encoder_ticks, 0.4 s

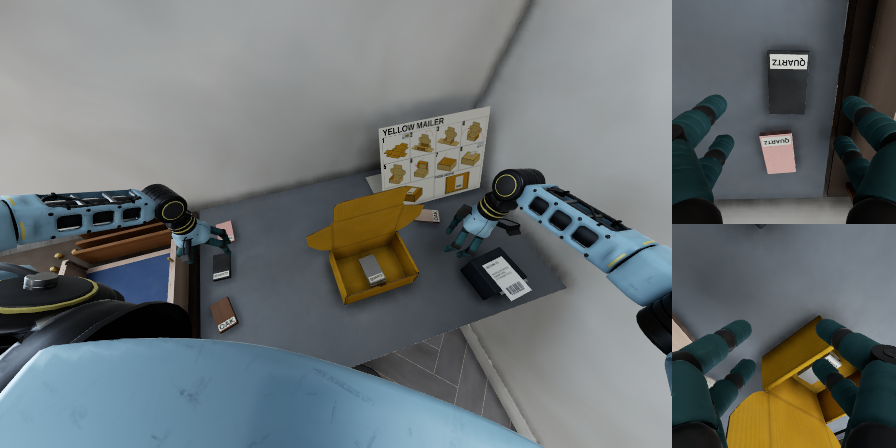R joints 66 37 -84 69 87 -76 -144, 524 -204 959, -11 17 -98, -99 8 13, 48, tips 19 -32 131, 19 32 131, -19 32 131, -19 -32 131. L joints 36 90 -76 104 79 -51 -41, 323 465 916, 0 0 -100, -52 85 0, 87, tips 19 52 131, 19 -51 131, -19 -51 131, -19 51 131. Torso joints 862. Base. Camera 121 21 1549, 52 15 -84, 28 -96 0
2802,2470,1095,2837,3037,1182,404,48,19,-32,131,19,32,131,-19,32,131,-19,-32,131,2457,3076,1179,3234,2942,1468,1585,87,19,52,131,19,-51,131,-19,-51,131,-19,51,131,862,0,0,2048

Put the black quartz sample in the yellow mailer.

2802,2470,1095,2838,3037,1182,404,48,19,-32,131,19,33,131,-19,32,131,-19,-32,131,2402,2949,1146,3085,2906,1554,1581,69,19,41,131,19,-43,131,-19,-45,131,-19,43,131,862,0,0,2048
